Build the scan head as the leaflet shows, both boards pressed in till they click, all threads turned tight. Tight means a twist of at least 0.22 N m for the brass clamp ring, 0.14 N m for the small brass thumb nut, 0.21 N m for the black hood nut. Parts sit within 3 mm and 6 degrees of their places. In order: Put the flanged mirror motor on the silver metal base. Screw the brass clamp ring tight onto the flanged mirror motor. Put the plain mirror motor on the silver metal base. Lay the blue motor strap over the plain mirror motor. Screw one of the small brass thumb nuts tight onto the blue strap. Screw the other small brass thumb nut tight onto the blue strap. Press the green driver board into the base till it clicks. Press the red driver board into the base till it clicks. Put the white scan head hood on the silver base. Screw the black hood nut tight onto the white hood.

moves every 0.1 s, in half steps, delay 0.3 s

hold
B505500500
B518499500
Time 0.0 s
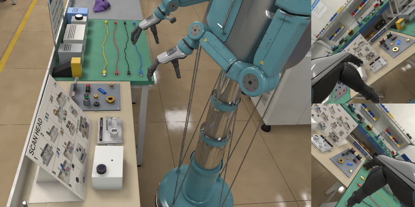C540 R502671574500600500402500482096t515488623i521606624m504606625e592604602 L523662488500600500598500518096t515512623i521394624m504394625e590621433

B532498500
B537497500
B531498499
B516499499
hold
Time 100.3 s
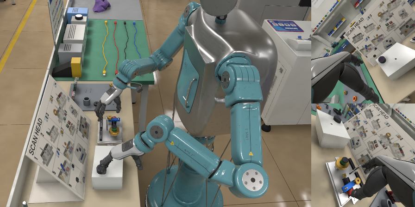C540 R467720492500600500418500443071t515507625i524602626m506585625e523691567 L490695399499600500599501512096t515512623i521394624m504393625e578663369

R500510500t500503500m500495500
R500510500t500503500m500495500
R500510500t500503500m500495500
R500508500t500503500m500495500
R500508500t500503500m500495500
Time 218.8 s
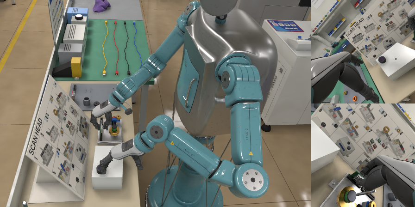C540 R461723474500600500401500485010t515534624i521560625m503559626e514687544 L490694399499600500599501512096t515512623i521394624m504393625e578663369

Rt500495500i500505500m500504500
R500500500i500504501m501502500
R500490500t500497501i500501501
R500478500t500500501e490492501
R499458502e484488500
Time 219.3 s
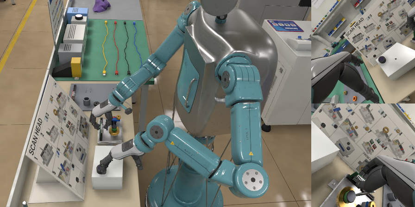C540 R461722474500600500401500485018t515530624i521564625m503563625e514686544 L490694399499600500599501512096t515512623i521394624m504393625e578663369

R497440505e480486497
R493432512e478486498
R487430518e476482502
R477434530e472480511
R467438543e469476523
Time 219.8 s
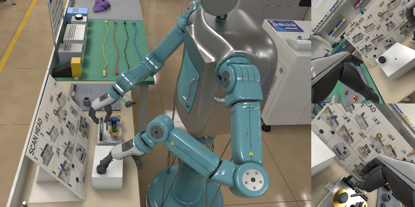C540 R461710475500600500401499485018t515530625i521564626m504563625e510684544 L490695399499600500599501512096t515512623i521394624m504393625e578663370

R455450562e459468548
R444464576e463468564
R436480585500502500500e477476565
R435492587e489484564
R437498588
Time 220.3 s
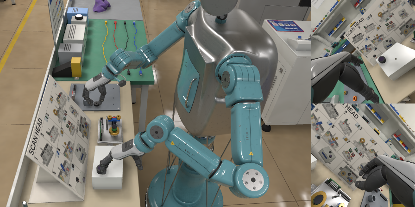C540 R451696488500600500401500485018t515530625i521563626m504563625e501677554 L490695399499600500599501512096t515512623i521394624m504393625e578663370

R437500588
R435500587e501488545
R435502587
R438512586
R441526581
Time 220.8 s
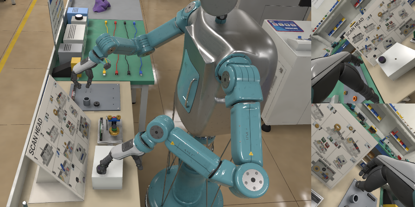C540 R434694512500600500401500486018t515530625i521563626m504563625e500673569 L490694399499600500599501512096t515512623i521394624m504393625e578663369

R453544565500502500500
R468558546
R480566525
R490566513
R498550503
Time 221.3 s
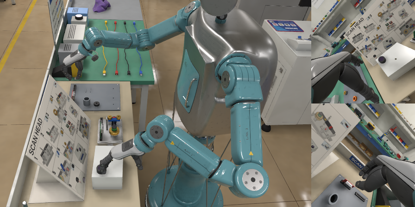C540 R420703531500600500401500487018t515530625i521563626m504563625e501671576 L490694399499600500599501512096t515512623i521394624m504393625e578663369

R500534500
R500516500
hold
hold
hold
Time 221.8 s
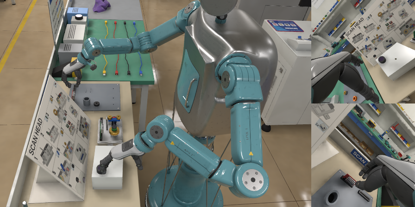C540 R419715532500600500401500487018t515530625i521563626m504563625e504674576 L490694399499600500599501512096t515512623i521394624m504393625e578663369

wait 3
R499506497t500495500i500505500m500505500
R499512495500502500500
R500522488
R501530487500504500500m500502500
R500536488
R500536493
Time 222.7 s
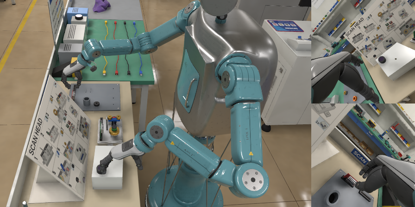C540 R419716531500600500401500487026t515526625i521568626m504567625e504675574 L490694399499600500599501512096t515512623i521394624m504393625e578663369

R499528497
R500520500
hold
hold
hold
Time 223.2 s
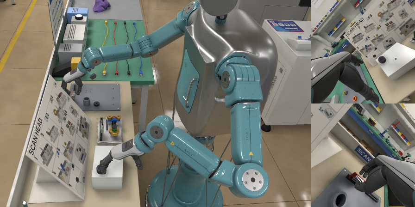C540 R419725529500600500401500489028t515526625i521568626m504569625e505677571 L490694399499600500599501512096t515512623i521394624m504393625e578663369

Rt500506500i500494500m500495500
hold
Rt500506500i500494500m500495500
Rt500505500i500494500m500495500
Rt500505500i500494500m500495500
Rt500505500i500494500m500495500
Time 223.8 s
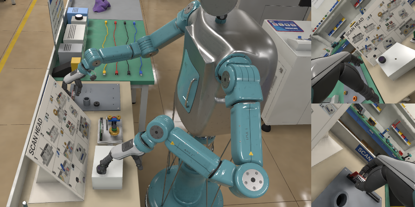C540 R419725529500600500401500489018t515530625i521563626m504564625e505677571 L490695399499600500599501512096t515512623i521394624m504393625e578663369

Rt500500499i500498500m500495500
Rt501511496i500491497m500497498
Rt504533484i499477489m500490494
Rt507549469i498466480m501484491
Rt509552463i499463476m501482490
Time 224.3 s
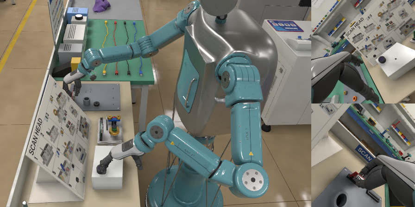C540 R419725530500600500401500489010t515533625i521558626m504559626e505677571 L490695399499600500599501512096t515512623i521394624m504393625e578663369

hold
hold
Ri498463476
Rm497482490
R503496499
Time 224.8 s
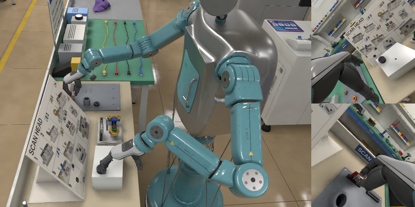C540 R419725530500600500401500489006t516537624i521557626m508558624e505677571 L490695399499600500599501512096t515512623i521394624m504393625e578663370

R503486499
R500468500
R500446500
R501432498
R503426495
R510426492
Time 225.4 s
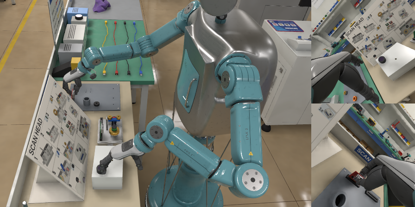C540 R419721530500600500401500489006t516536624i521557626m508558624e504676573 L490695399499600500599501512096t515512623i521394624m504393625e578663369

R516428486
R526432476
R535436465e488488497
R550444453500498500500
R564458441501496498500
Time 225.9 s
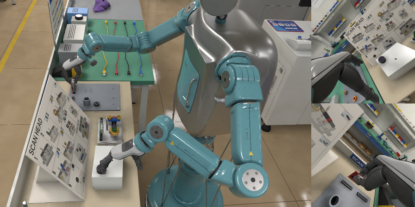C540 R422702527500600500401500489006t516536624i521557626m508558624e501672574 L490695399499600500599501512096t515512623i521394624m504393625e578663369

R574472432501496498500
R577486427500496500500
R577500427500496500500
R576514429499496497500
R570528435499496497500i497463476m498481489
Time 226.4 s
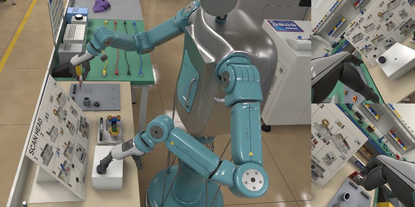C540 R437690512499600500401500487006t516536624i521557626m508558624e501674568 L490695399499600500599501512096t515512623i521394624m504393625e578663369

R560546443500496500500
R547558458
R531566472t510551464m503484492
R519568484
R511570490m502483491e523516509
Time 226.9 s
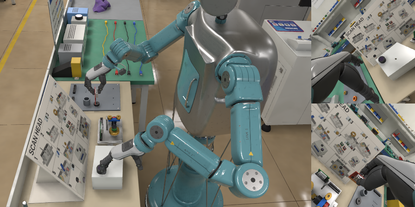C540 R455697495500600500401500483006t516536624i521557626m502557624e507681560 L490695399499600500599501512096t515512623i521394624m504393625e578663369

R505560496t508550464m498481489
R501540498
R500522500
hold
hold
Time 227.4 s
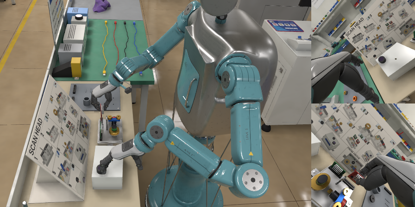C540 R459714492500600500401500483006t517536624i522557626m507558625e512685561 L490695399499600500599501512096t515512623i521394624m504393625e578663369

hold
hold
R500500500
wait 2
R500502500
R500506500500504500500
R500510500500506500500
R500512500
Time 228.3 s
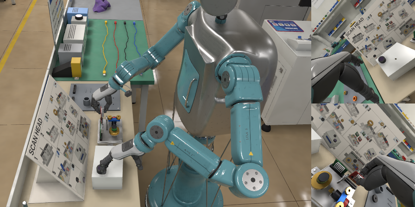C540 R459716492500600500401500483006t517536624i521557626m505558625e513686561 L490695399499600500599501512096t515512623i521394624m504393625e578663369

R500512500500502500500
R500512500
R500512500
R500512500
R500512500
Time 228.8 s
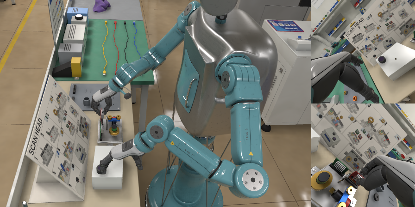C540 R459719492500600500401500486006t517536624i521557626m505558625e514687561 L490694399499600500599501512096t515512623i521394624m504393625e578663369

R500508500
R500504500
hold
hold
hold
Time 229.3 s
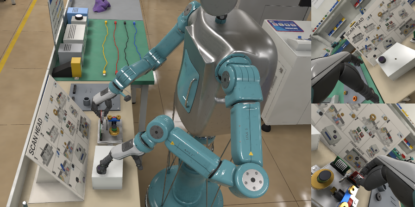C540 R459721492500600500401500486006t517536624i521557626m505557625e515687561 L490695399499600500599501512096t515512623i521394624m504393625e578663369

R500504500
R500510500
R500514500
R500514500
R500518500
R500522500
